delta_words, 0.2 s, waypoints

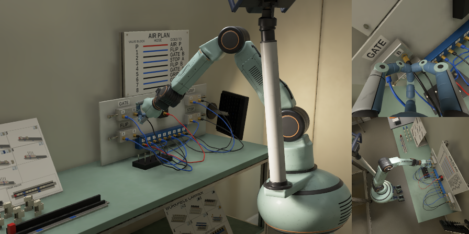R -158 444 2054, -55 47 69, 57 81 -10, 0, tips 0 -4 133, 7 5 134, -8 5 133. Base. Camera 659, 0 21 98, 100 -1 0

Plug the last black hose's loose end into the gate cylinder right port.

R left 9 up 1 away 8 tipaway 0 open 1t500510492i483489486m517489487 B500500500
